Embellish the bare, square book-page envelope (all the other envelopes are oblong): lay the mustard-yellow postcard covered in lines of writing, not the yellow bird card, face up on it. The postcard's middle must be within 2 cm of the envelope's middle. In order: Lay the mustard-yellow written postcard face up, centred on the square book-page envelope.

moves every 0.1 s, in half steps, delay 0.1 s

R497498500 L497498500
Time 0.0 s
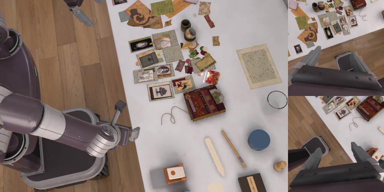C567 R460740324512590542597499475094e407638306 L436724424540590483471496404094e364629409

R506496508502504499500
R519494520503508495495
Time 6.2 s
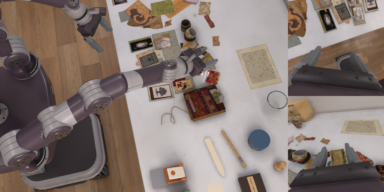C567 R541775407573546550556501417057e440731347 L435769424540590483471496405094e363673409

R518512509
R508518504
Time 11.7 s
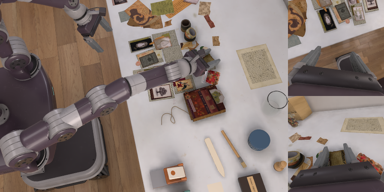C567 R544779409574545550556501417048e441741348 L436769424540590483471495405094e363673409

R497502497
hold
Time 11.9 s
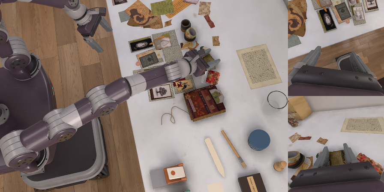C567 R544779409574545550556501417048e441741348 L436769424540590483471495405094e363673409

hold
hold
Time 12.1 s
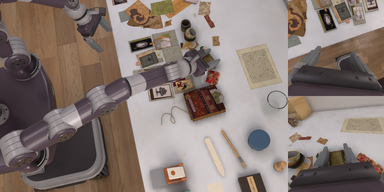C567 R544779409574545550556501417048e441741348 L436769424540590483471495405094e363673409

hold
hold
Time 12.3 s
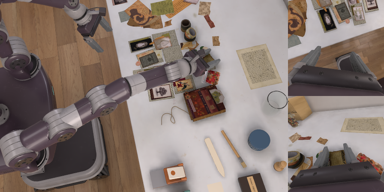C567 R544779409574545550556501417048e441741348 L436769424540590483471495405094e363673409

hold
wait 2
R499502496500500500497
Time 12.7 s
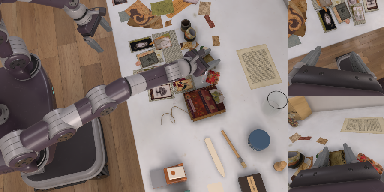C567 R544779409574545550556501417048e441741348 L436769424540590483471495405094e363673409

hold
R497502497
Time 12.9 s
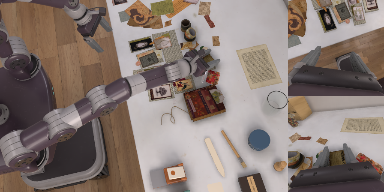C567 R544779409574545550556501417046e441741348 L436769424540590483471495405094e363673409

R497500497
R496498498
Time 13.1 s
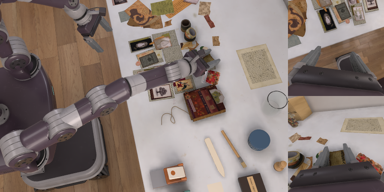C567 R544779409574545550556501417046e441741348 L436769424540590483471495405094e363673409

R494494499
R494490502
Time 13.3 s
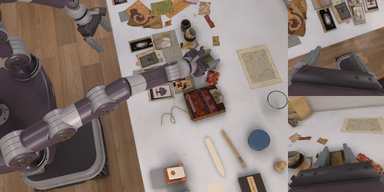C567 R544779409574545550556501417046e441740348 L436769424540590483471495405094e363673409

R492482506
R489476506
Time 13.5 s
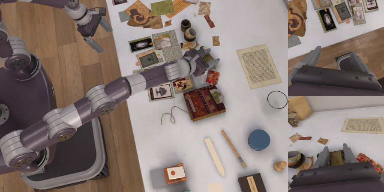C567 R544778409574545550556501417046e441739348 L436769424540590483471495405094e363673409

R488474505
R486474501
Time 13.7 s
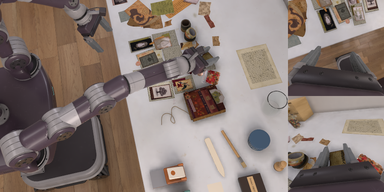C567 R543776410574545550556501417046e440736349 L436769424540590483471495405094e363673409

R485478497
R486484493
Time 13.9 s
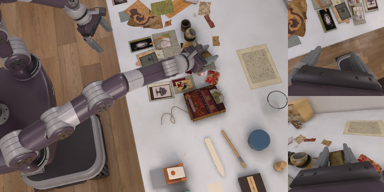C567 R541773410574545550556501417046e439732349 L436769424540590483471495405094e363673409

R492492494
hold
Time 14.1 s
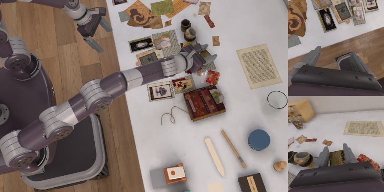C567 R540772410574545550556501417046e439730348 L436769424540590483471495405094e363673409

hold
R497498497
hold
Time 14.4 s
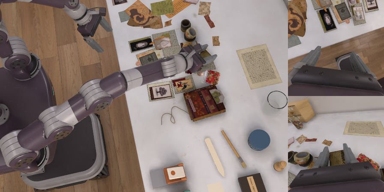C567 R540773410574545550556501417046e439730348 L436769424540590483471495405094e363673409

R486496493
R474494488
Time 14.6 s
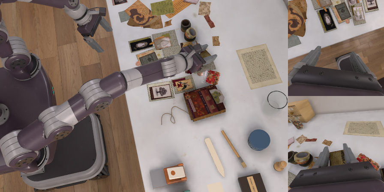C567 R540772409574545550556501417046e438729348 L436769424540590483471495405094e363673409

R455490486e468464490 Le504496502
R437492490500502500500
